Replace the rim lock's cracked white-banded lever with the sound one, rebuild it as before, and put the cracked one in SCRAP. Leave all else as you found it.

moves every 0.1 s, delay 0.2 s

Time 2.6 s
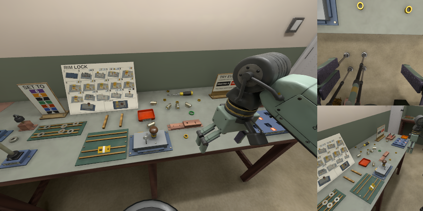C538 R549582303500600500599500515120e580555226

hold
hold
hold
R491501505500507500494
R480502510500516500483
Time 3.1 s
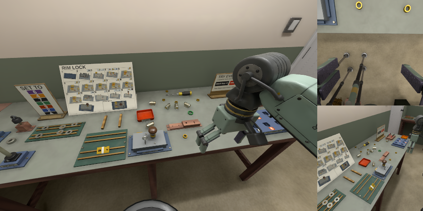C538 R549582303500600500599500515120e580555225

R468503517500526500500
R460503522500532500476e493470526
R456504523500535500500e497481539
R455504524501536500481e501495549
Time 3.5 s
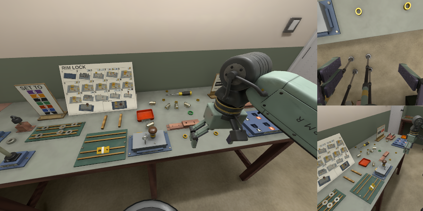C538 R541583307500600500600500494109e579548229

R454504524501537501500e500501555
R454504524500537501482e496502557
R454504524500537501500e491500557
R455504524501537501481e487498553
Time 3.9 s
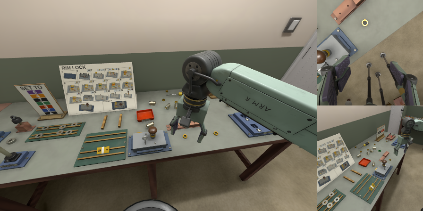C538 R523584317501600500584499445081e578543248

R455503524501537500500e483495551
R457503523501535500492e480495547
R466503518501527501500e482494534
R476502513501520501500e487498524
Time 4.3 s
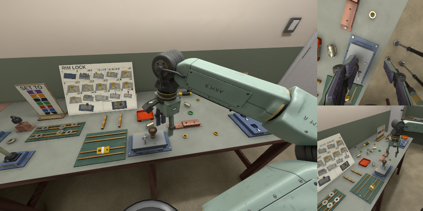C538 R501586328501600499539499408058e570541276

R489501506500511501500e494501512
hold
hold
R500500500501499500500
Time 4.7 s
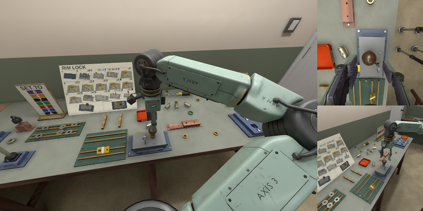C538 R493587333500600499514499401054e567540283

R500500500
R500501500
R500507500
R499515501500500500496
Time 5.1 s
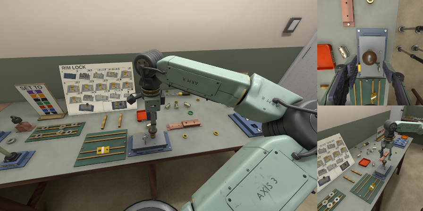C538 R493587333500600500515500401054e567540283

R499521501
R499523501500500500495
R499520500
R500516500
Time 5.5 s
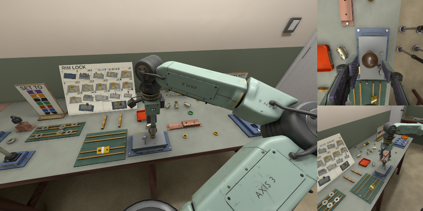C538 R493592333500600500515500401050e568542284

R500509500
hold
R500500500
hold
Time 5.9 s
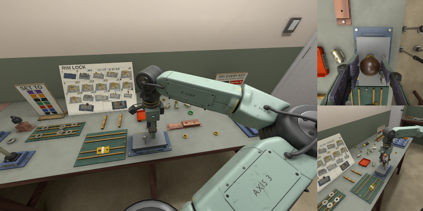C538 R492599333500600500515500401048e568545285

R500500500500500500472
hold
hold
hold
hold
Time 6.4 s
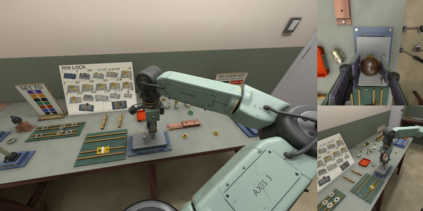C538 R492599333500600500515500401040e568545285

hold
hold
hold
hold
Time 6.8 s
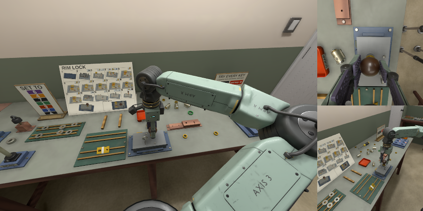C538 R492599333500600500515500401039e568545285

hold
R500489500
R501477500
R502463501
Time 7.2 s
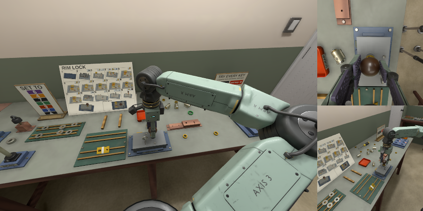C538 R492598333500600500515500401039e568545284

R505457503
R520469511
R535487519
R544498525
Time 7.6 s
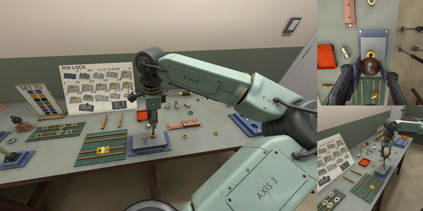C538 R496583335500600500515500401039e567540282

R545500526
R546501526
R547501525e506507494
R547501526e504505496
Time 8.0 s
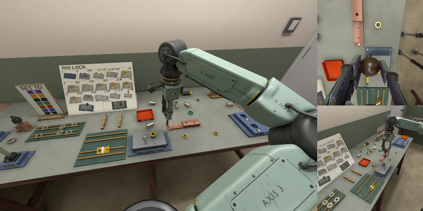C538 R512582344499600500515500401039e571544280

R545501525
R539510522
R532518518
R520523512
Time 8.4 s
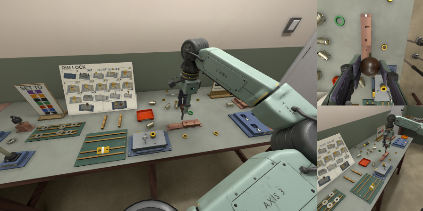C538 R533583355499600500515500401039e573549279

R507522504
R500514500
hold
hold
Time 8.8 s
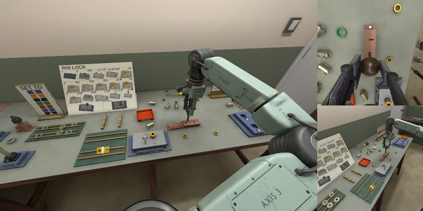C538 R538592358500600500515500401039e575553278

hold
hold
R499501500
R499504500
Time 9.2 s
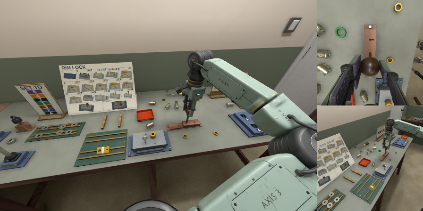C538 R538592358500600500515500401039e575553278

R499506501
R500506500
R500505500
R500505500
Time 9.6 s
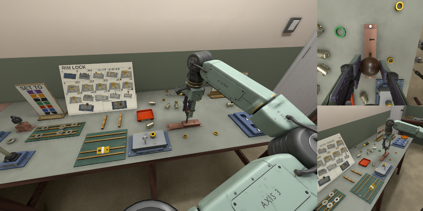C538 R538594358500600500515500401039e575554279

R500505500
R500505500
R500505500
R500506500
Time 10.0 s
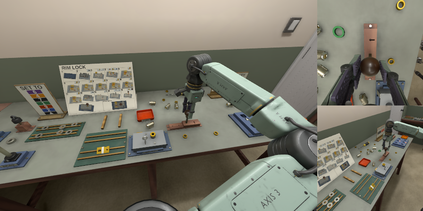C538 R538596358500600500515500401039e576556278

R500506500
R500505500
R500507500
R500509500
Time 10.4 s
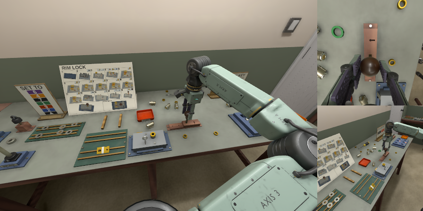C538 R538598358500600500515500401039e576556279

R501510500
R501510500
R500508500
hold
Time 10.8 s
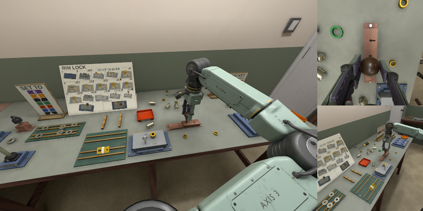C538 R538600358500600500515500401039e576558278

hold
R500502500
R500500500500500500511
hold
hold
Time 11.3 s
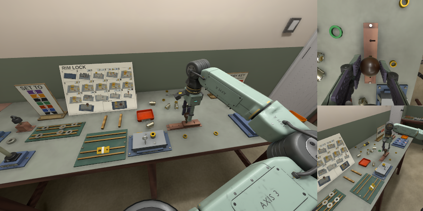C538 R538601358500600500515500401039e576558278

hold
R500498500
R500489500
R498478498500500500497
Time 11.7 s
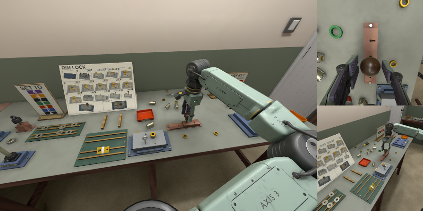C538 R538600358500600500515500401050e576558278

R489473492
R478475486500500500493
R467485480
R459494475499500500494
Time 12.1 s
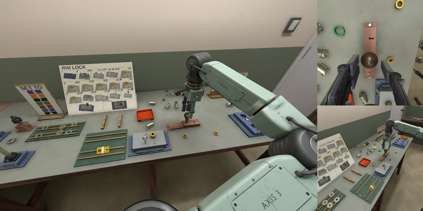C538 R535592356500600501515501401046e575552278

R455500473
R454501472500500500494
R454500471
R455500472499500501494
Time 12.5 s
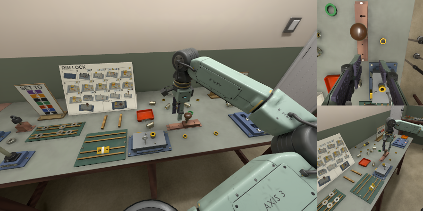C538 R518589346501600500515500401037e573549278

R455500472
R454501473499500501495e488485510
R457504474e487488513
R460508475e489503522
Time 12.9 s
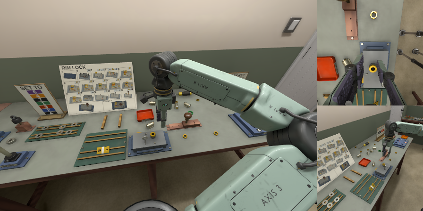C538 R501589336501600500515500401029e570545281

R475517485e495515521
R487525493e500517514
R496526498
R499521499
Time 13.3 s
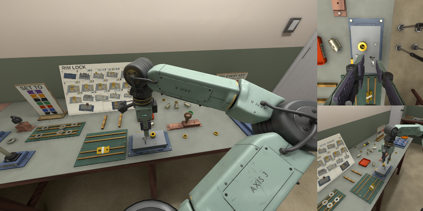C538 R485594326501600500515500401025e566546289

R500513500
hold
hold
hold
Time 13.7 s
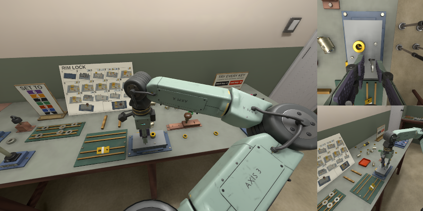C538 R484602326500600500515500401025e567549290

R500500500500500500476
hold
hold
hold
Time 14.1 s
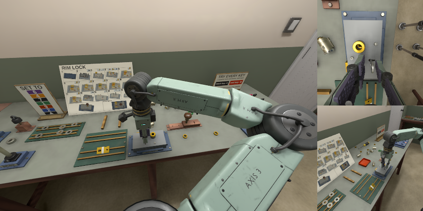C538 R484602326500600500515500401020e567549290

hold
hold
hold
hold
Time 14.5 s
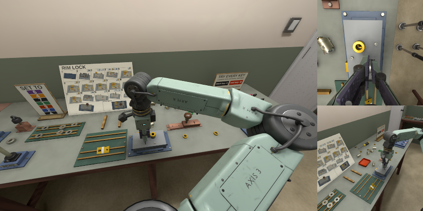C538 R484602326500600500515500401004e567549290

hold
hold
hold
hold
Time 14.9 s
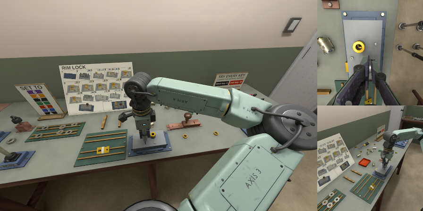C538 R484602326500600500515500401003e567549290

R500488500
R502475500
R510465501
R521463503
R536476505
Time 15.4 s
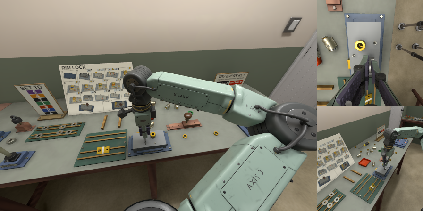C538 R485595326500600500515500401003e567547289

R548492506
R555500508e522516467
R555501510e517503462
R553502513e512500467
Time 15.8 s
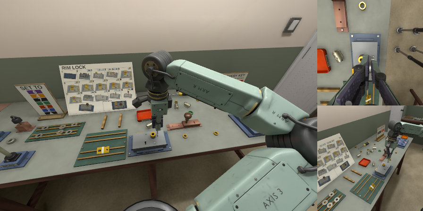C538 R501587328499600500515500401003e572549280

R553502516e510503473
R552503518e505496476
R553503519e503495481
R550502521501501499500
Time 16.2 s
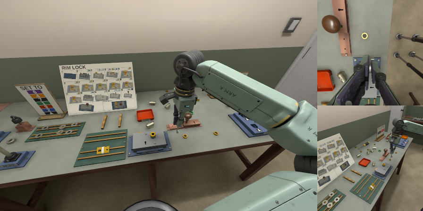C538 R527587334499600499515499401003e578550264

R547502525
R537500535
R524499544
R511505544
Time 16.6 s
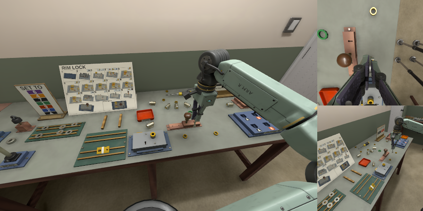C538 R545588343499600500514500401003e579551262

R505513538
R501520522
R499521508
R498514502
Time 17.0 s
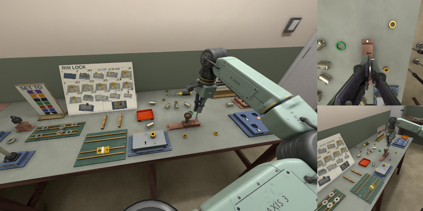C538 R550592359500600499514499401003e576554276

hold
hold
hold
hold
hold
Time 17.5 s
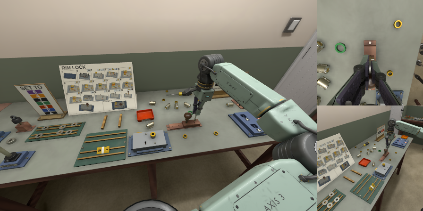C538 R550596360500600500514500401003e577555276

R500502500
R500503500
R499504500
R499504500
R500505500
R500505500
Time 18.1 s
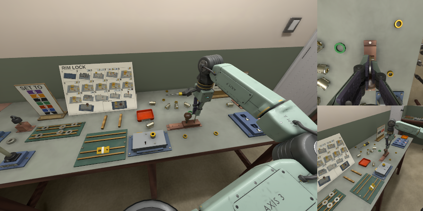C538 R549597360500600500514500401003e577556276

R500505500
R500505500
R500505500
R500505500
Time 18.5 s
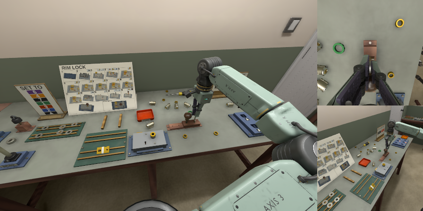C538 R549599360500600500514500401003e577557276

R500505500
R500505500
R500505500
R500505500
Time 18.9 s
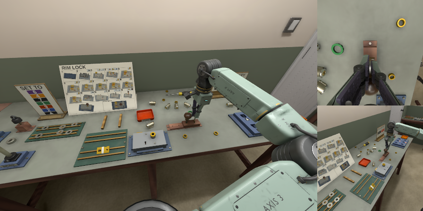C538 R549601360500600500514500401003e577558276

hold
hold
R500501500500500500510
R500501500500500500508
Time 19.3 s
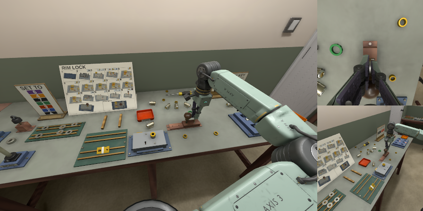C538 R549603360500600500514500401003e578559276

hold
hold
R500497500
R500488500
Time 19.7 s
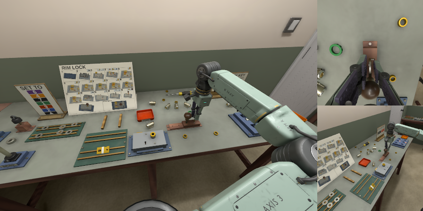C538 R549603360500600500514500401014e578559276

R498478499500501500500
R487473495500506500500
R473475491500513500500
R459484487500519500500
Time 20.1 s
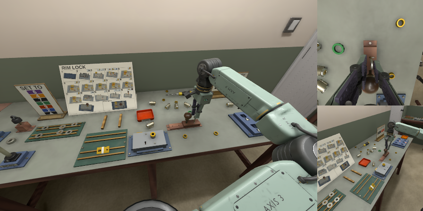C538 R549597359500600500513500401014e576555276

R452495485500523500500
R448500483500525500500
R449500483500525501500
R448500483500526501500
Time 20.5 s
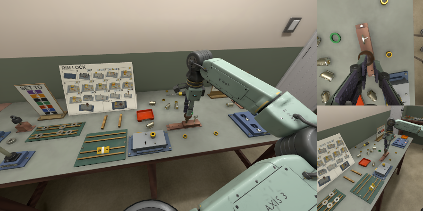C538 R531592354501600501484501401014e574548277

R449500483499526501500e489488512
R448500483499526501500e489496519
R450500484500525501500e489505524
R450500484500525501500e486501525
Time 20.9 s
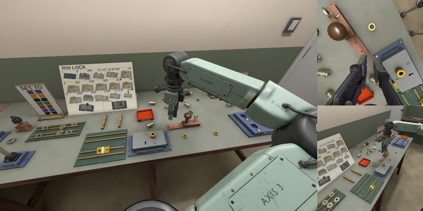C538 R509592347501600500449501414014e569543282

R451502484500524501500e484503527
R458510487500520501500e486503523
R470520491500515501500e489503517
R485524495500509500500
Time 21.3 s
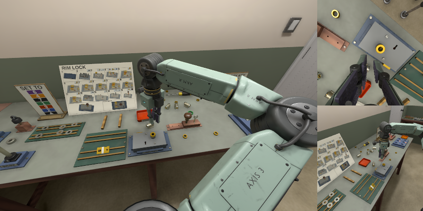C538 R489592340500600501423501436014e563544293

R495524498
R499523500
R500520500
R500512500
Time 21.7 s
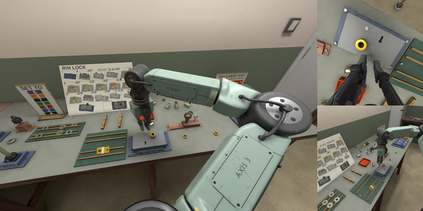C538 R483601339501600500417501445014e562545295

hold
hold
hold
R500501500
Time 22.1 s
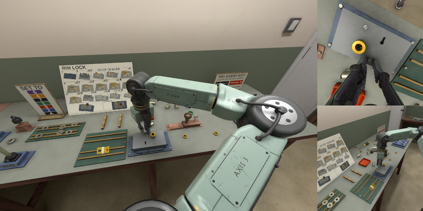C538 R483607339500600500417501445014e562547296

R500502500
R501503500
R501503500
R500503500
R500503500
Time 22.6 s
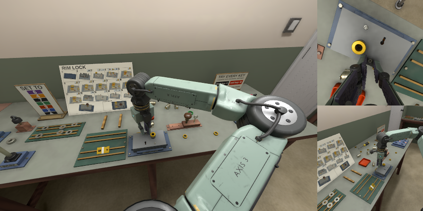C538 R483607338500600500417501445014e562548296

R500503500
R500500500
hold
hold
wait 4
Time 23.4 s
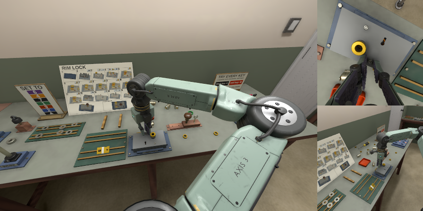C538 R483608338500600500417501445014e562548296

R500500500500500500486
hold
hold
hold
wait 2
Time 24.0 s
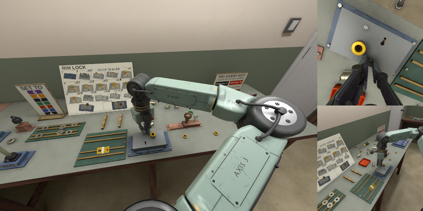C538 R483608338500600500417501445008e562548296

hold
hold
R500500500500496500500
R499500499500478500500
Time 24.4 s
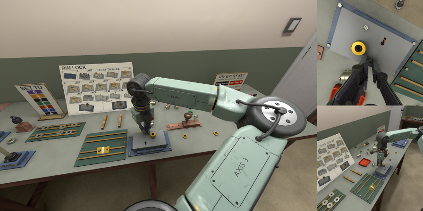C538 R483608338500600500417501445008e562548296

R499500498500457500500
R499500498499447500500
R499500497499444500500
R500500497500445500500
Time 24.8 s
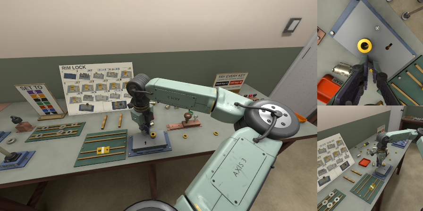C538 R482608338500600500454500411008e563554298

R500500497500445500500
R501500497500444500500e501510502
R501500497500444500500e501502499
R502500498500445500500e501502499
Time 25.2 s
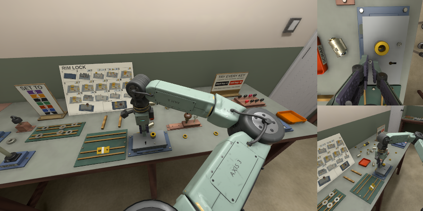C538 R482608336500600500533500406008e564561300

R502500498500444500500e502498497
R503500499500444500500
R503500500500444500500e501497497
R503500500500445500500e500498498
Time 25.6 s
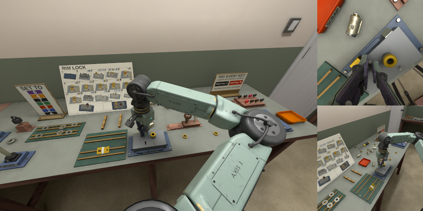C538 R483608335500600500591500458008e565562299

R503500501500445499500e502496497
R503500501500444499500e501500499
R502500502500452500510
R500500502500492500506
